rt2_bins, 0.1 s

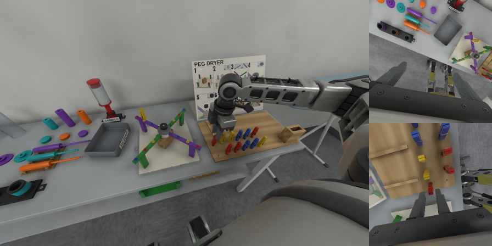R 360 -286 89, 0 0 -100, -98 18 0, 24. L 437 230 425, 0 0 -100, 0 -100 0, 110. Base. Head -24 45. Camera 114 -33 475, 65 -29 -71, -41 -91 0

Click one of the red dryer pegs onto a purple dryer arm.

0 128 128 122 128 128 128 199 128 128 128 128 128 128 0 128 128 128 128 128
